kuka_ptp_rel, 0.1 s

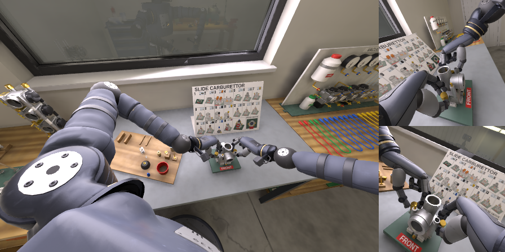R joints 93 25 -129 97 -22 -4 133, 511 29 85, -7 36 -93, 61 75 24, 12, tips 14 32 123, 23 53 123, 7 65 126, -10 40 57, -22 40 52. L joints 80 54 -122 127 -6 -43 116, 450 102 84, 15 -38 -91, -95 22 -24, 17, tips 16 -31 124, 24 -65 126, 7 -63 126, -10 -40 57, -22 -40 52. Torso joints 724. Base. Head 32 48. Camera 116 43 633, 56 36 -74, 54 -84 0

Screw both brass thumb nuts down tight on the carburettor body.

R: PTP_REL {A1 -3.81, A2 -0.60, A3 5.71, A4 -6.47, A5 -1.38, A6 12.39, A7 -6.47}
R: GRIP(24.6)
R: SET_thumb({thumb_x 1.2, thumb_y -0.9, thumb_z 0.1})
R: SET_index({index_x 0.0, index_y 3.3, index_z 0.9})
R: SET_middle({middle_x 0.4, middle_y -1.4, middle_z 0.3})
R: SET_ring({ring_x 0.0, ring_y 1.0, ring_z 3.0})
L: PTP_REL {A1 -3.72, A2 -3.51, A3 2.98, A4 1.00, A5 1.00, A6 -12.33, A7 3.86}
L: GRIP(25.4)
L: SET_thumb({thumb_x -1.1, thumb_y 0.1, thumb_z 0.0})
L: SET_ring({ring_x 0.0, ring_y -1.0, ring_z 3.0})
L: SET_little({little_x 0.0, little_y 0.0, little_z 1.0})
